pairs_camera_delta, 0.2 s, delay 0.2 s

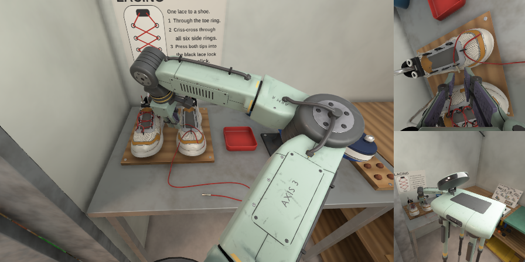R -77 -36 620, 13 44 89, -27 88 -40, 20. Base. Head -17 41. Camera 516, 0 -75 -66

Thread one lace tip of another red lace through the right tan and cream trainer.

position x=+2 y=+6 z=+9 rotation rx=+7.4 ry=-0.7 rz=-1.0 grip=-4 | base forward=+0 left=+0 turn_left=+0.0
